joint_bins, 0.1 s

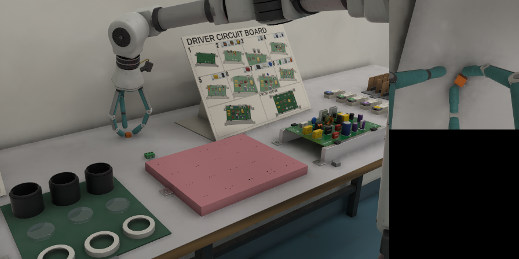R joints 84 41 -95 48 -99 67 46, 743 -401 17, 21 -15 -97, -79 56 -26, 28, tips 0 -20 200, 17 10 199, -17 10 200. Torso joints 349. Base. Camera 47 425 457, 46 -80 -38, -87 -50 0

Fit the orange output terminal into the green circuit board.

128 128 128 128 128 128 128 25 128 129 128 127 128 128 129 127 128 128 128 128 128
